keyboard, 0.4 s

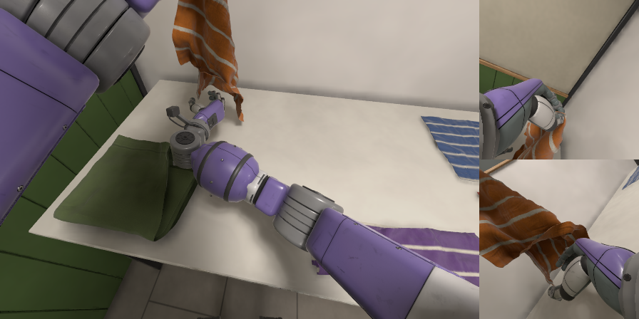R -115 336 504, -44 15 89, 90 -2 44, 44, tips 15 18 124, 21 76 125, 4 76 125, -13 77 122. L -71 -11 531, -6 47 88, 100 0 7, 0, tips 15 -45 121, 21 -57 124, 4 -56 123, -12 -55 121. Base. Head 0 52. Camera 1280, 0 79 62, 100 0 0

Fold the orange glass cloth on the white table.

R> a14 f5 w28 i1 q2 l5 x7 thumb 0 3 0 index 0 -4 0 middle 0 -3 0 ring 0 -2 0
